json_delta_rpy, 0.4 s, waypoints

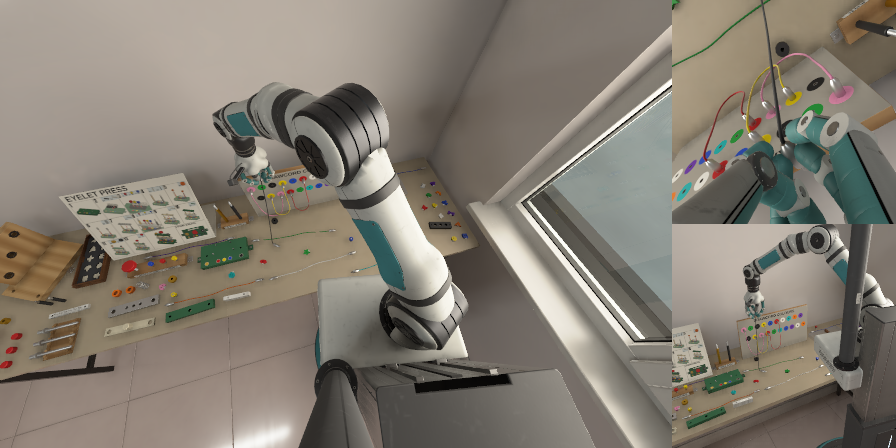R 548 405 299, 11 2 -99, 98 18 11, 24, tips 0 28 100, 15 -5 147, 10 12 146, -11 12 146, -16 -5 147. Base. Camera 8 184 917, 48 -4 -88, -8 -100 0

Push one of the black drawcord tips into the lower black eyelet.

{"arm": {"position": {"x": 28.1, "y": 4.6, "z": -8.3}, "rotation": {"roll": -0.6, "pitch": 3.2, "yaw": 0.0}, "grip": 0.06, "thumb": {"thumb_x": 0.0, "thumb_y": -0.1, "thumb_z": 0.5}, "index": {"index_x": -0.2, "index_y": 0.4, "index_z": -0.2}, "middle": {"middle_x": -12.4, "middle_y": -1.1, "middle_z": -4.7}, "ring": {"ring_x": 12.6, "ring_y": -1.2, "ring_z": -4.8}, "little": {"little_x": 0.5, "little_y": 0.8, "little_z": 0.0}}, "base": {"forward": 0.2, "left": -0.7, "turn_left": 0.0}}
